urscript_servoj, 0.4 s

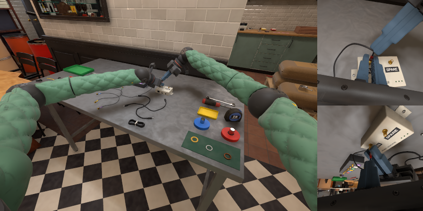R joints 85 3 -76 51 114 -77 -78, 951 228 87, -21 64 -74, -87 -46 -15, 0. L joints 80 53 -84 102 -125 40 36, 942 240 48, 74 -36 -58, -43 -90 1, 7. Torso joints 570. Camera 148 31 464, 78 22 -59, 28 -96 0
servoj([1.4751, 0.0601, -1.3180, 0.8822, 1.9937, -1.3503, -1.3592]) # right
rq_move(255) # right
servoj([1.3995, 0.9337, -1.4597, 1.7765, -2.1815, 0.7027, 0.6263]) # left
rq_move(238) # left
set_torso([0.570])

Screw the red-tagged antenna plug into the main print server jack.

servoj([1.4751, 0.0629, -1.3166, 0.8883, 1.9934, -1.3499, -1.3561]) # right
servoj([1.4220, 0.9422, -1.4786, 1.6580, -1.5270, 0.5969, -0.1756]) # left
rq_move(255) # left
